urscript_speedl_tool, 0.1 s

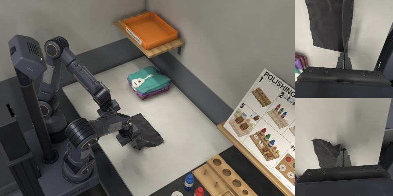R -36 1336 972, 22 97 14, -80 26 -54, 2. L -145 1337 1137, 21 97 15, -81 26 -53, 2. Base. Camera 1404, 2 72 70, 100 -3 0

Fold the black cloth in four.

speedl(in_tool([0.003, -0.057, -0.008, -0.23, 0.00, 0.00]), a=5) # right
rq_move(252) # right
speedl(in_tool([0.000, -0.054, -0.010, -0.28, 0.04, -0.01]), a=5) # left
rq_move(254) # left
set_base([0.000, 0.000, 0.00])
